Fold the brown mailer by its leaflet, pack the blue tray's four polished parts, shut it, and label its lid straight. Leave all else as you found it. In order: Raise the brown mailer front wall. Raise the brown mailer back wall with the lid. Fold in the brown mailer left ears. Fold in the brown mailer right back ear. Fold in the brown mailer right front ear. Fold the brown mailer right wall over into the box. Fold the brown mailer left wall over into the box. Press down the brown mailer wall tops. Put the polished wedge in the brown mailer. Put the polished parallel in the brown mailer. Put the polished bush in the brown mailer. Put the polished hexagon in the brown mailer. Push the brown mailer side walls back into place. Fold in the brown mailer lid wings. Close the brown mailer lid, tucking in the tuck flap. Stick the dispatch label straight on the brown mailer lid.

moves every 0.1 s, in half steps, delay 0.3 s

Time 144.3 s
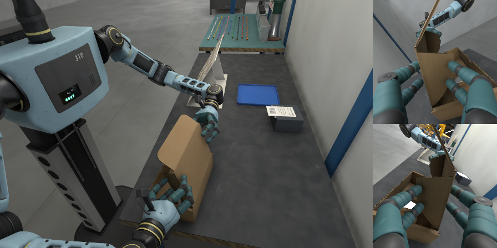C538 R486622334532520592586453480045t519470631i519531631m481529631r481471631e392605294 L503622382467520408421547539043t519530631i519470631m481471631r481529631e461606480

R480516509489500467500 L481516506t499499500i500503499
Ri500496499
R497502502t500502500i500495500 Li500504499
L498500501499500498500
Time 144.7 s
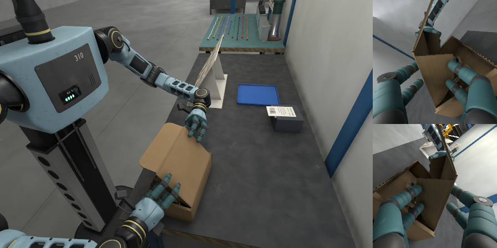C538 R478627337540519590560420490045t519470632i519531631m481529631r481471631e380609297 L496627385475519405447580530045t519530631i519469631m481471631r481529631e450610485

Li500504500
Rt500502499i500495499 Lt500498500
L497498506496498500500i500505499
Ri500495499 L497502527472484511500i500505499
Rt499502500i500495499 L502504556451470523500t500498499
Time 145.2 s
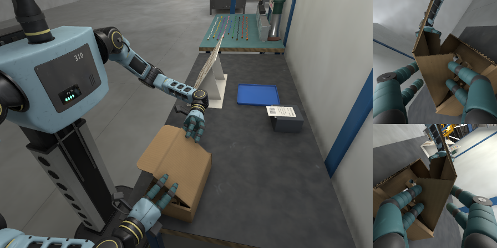C538 R478628337541518589554417491044t519470632i519530632m481529631r481471631e379610297 L495628385476518405452583528044t518530631i519470631m481471631r481529631e449611485

Ri500494499 L515500581451466527500
L530490591466472529500t500500499i500503499m500499500r500502500e448508518
L527480569489484529500t500501500i500499500e480488530
L511470540505496534500t500502500i500497500e502472540
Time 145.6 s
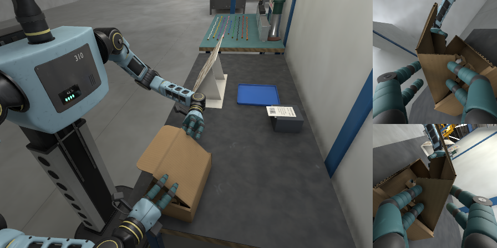C538 R478628337541518589555417491043t518471631i519530631m481529631r481471631e379610297 L495628389483503401445583512041t518529631i519471631m481471631r481529631e444613486

L491456517523506549500i500496501e521450557
Rt501502500 L474442503536514565500
L467432498546518578500
L464426497550520584500
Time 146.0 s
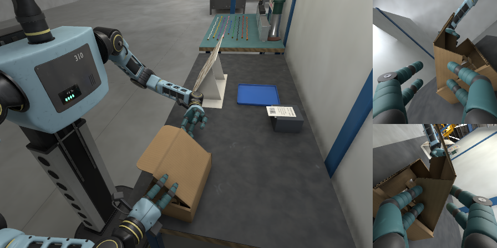C538 R478628337541518589555417491042t518471631i519529631m481529631r481471631e379610297 L499625399492495400431573501041t518529631i519472630m481470631r481530631e437613490

L464424497551520586500
Ri500494499 L464428493550520584500
Rt500501499 L457444469544516574500
L452464440535512558500
